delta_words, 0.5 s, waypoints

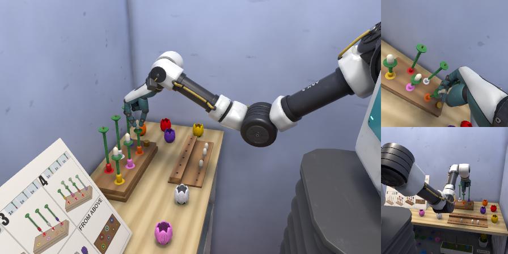R -161 440 835, 0 100 0, -98 0 22, 6, tips 15 36 125, 24 55 126, 6 59 125, -10 41 61, -22 40 55. Base. Camera 597, 1 48 88, 100 -3 0

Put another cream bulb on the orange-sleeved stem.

R down 7 close 6t502506499i500496499m500497499r500500500l500500500 B500499500
